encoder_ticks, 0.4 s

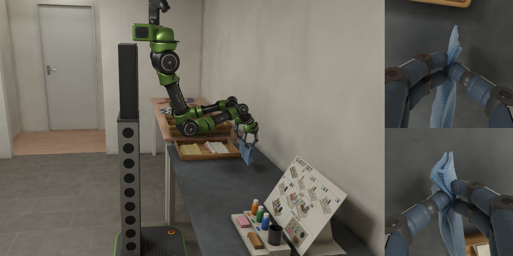R joints -15 14 95 -14 -71 -158, 600 -104 986, 0 1 -100, -99 11 0, 0, tips 0 -8 146, 12 10 147, -12 9 147. L joints -17 14 94 -14 -70 -159, 602 94 986, 1 0 -100, 100 7 1, 0, tips 0 8 146, 12 -9 147, -12 -9 147. Torso joints 748. Base. Camera -21 -1920 1632, 14 95 -28, 99 -14 3
1873,2207,3127,1887,1238,246,0,0,-8,146,12,10,147,-12,9,147,1859,2210,3123,1885,1247,236,0,0,8,146,12,-9,147,-12,-9,147,748,0,0,2048

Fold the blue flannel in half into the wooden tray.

1860,2187,3207,1884,1175,242,0,0,16,133,12,-9,138,-12,-9,139,1854,2185,3208,1887,1184,224,0,0,-16,133,12,11,138,-12,10,138,748,0,0,2048
